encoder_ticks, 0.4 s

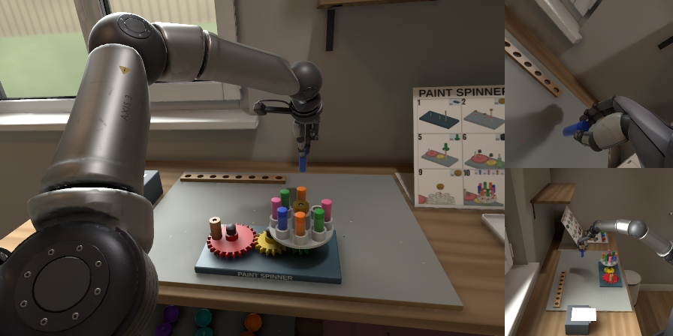R joints 129 6 -69 88 -98 49 118, 449 -539 162, 0 0 -100, 82 -58 0, 12, tips 13 26 105, 20 52 105, 6 50 105, -8 35 50. Torso joints 694. Base. Camera -146 -245 435, 87 -25 -43, -30 -95 -6
3516,2120,1257,3049,935,2602,3386,12,13,26,105,20,52,105,6,50,105,-8,35,50,694,0,0,2048

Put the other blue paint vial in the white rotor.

3635,2074,1174,3281,945,2614,3229,0,14,33,103,20,49,104,5,47,104,-8,34,50,694,0,0,2048
